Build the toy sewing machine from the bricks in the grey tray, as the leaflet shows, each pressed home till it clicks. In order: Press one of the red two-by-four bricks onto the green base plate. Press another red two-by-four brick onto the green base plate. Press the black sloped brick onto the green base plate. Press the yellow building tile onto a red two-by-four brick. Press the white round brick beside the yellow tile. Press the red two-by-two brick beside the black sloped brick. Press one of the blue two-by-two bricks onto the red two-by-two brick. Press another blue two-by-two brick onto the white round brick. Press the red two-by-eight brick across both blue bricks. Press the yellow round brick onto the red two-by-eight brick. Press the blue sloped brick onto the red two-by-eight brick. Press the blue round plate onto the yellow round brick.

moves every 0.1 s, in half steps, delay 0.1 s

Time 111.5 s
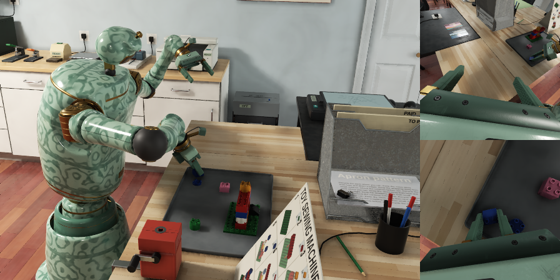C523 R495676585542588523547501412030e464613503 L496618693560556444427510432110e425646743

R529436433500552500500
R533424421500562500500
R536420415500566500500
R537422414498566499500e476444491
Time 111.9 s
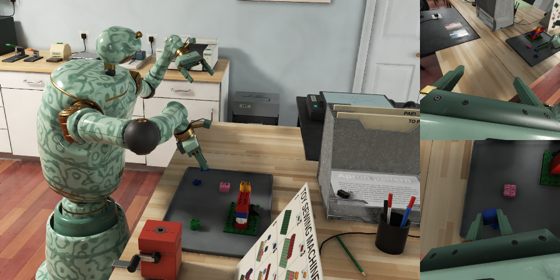C523 R501662571548588507511501401030e459606498 L496618693560556444427510432110e425646743

R535426413498566499500
R533444416499566502500
R531464414499568502500
R531484414498568499500
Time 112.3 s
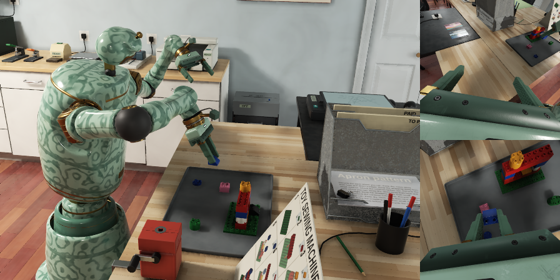C523 R510649551544588481459501409030e454595497 L496618693560556444427511432110e425646743

R532494413498568499500
R531498414498566499500
R528500415497566500500
R529500418497566500500
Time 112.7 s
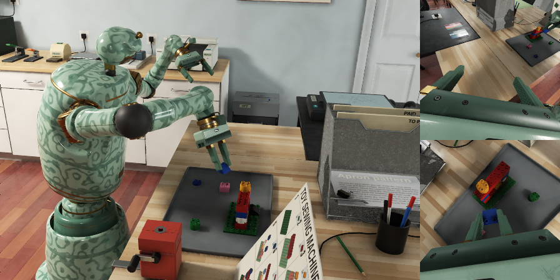C523 R516648536533588464425501434030e455594497 L496618693560556444427510432110e425646743

R529498418500568500500
R529500418498566499500
R526502421498566499500
R525508422498564499500
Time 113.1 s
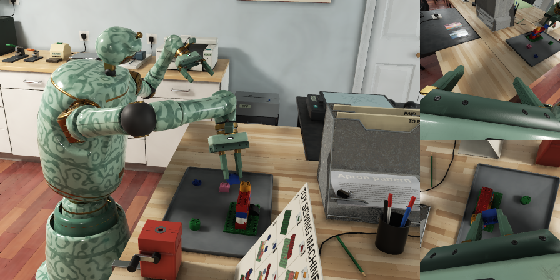C523 R522648519512587453403501477030e458594500 L496618693560556444427510432110e425646743

R524516429498560499500
R519518446498544499500
R512518466498528499500
R505510484498514499500
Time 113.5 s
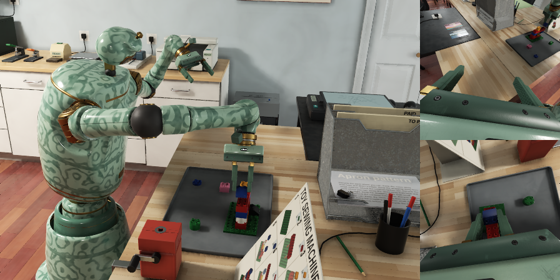C523 R527651506494587452401501514030e463597505 L496618693560556444427510432110e425646743

hold
hold
hold
R498502499
R498506499500500503500
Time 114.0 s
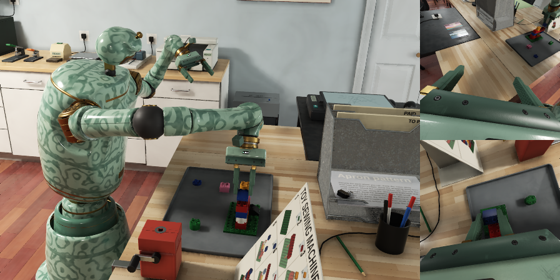C523 R527652505492587451402502518030e464598506 L496618693560556444427510432110e425646743

R498510499
R499510502
R499508502
R498506499
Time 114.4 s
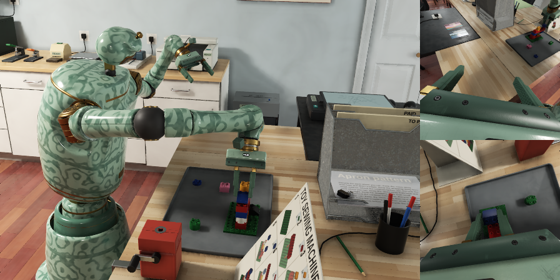C523 R527654504491587451402500518030e464599507 L496618693560556444427510432110e425646743

R498504499
hold
R499502502
R499504502
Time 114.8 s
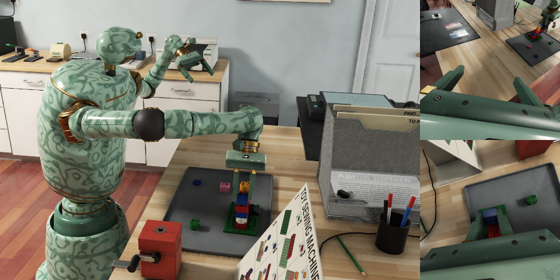C523 R527655504491587452402500518030e464600506 L496618693560556444427510432110e425646743

R500508500
R500512500
R498516499503500500500
R498520499
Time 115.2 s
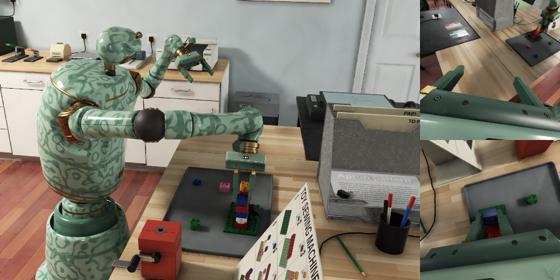C523 R527656505491587451402501518030e465601506 L495618693560556444427511432110e425646743

R498516499
hold
hold
R500508500
R500500500500500500500
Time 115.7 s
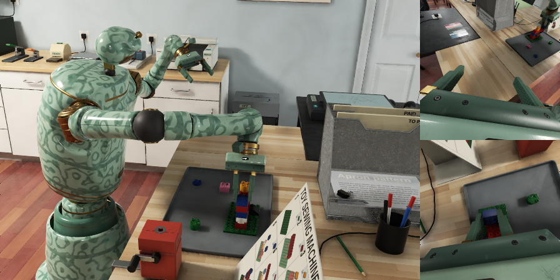C523 R527656504492587452402501518030e465601506 L495618693560556444427510432110e425646743

R500498500
R498498499500500500512
hold
hold
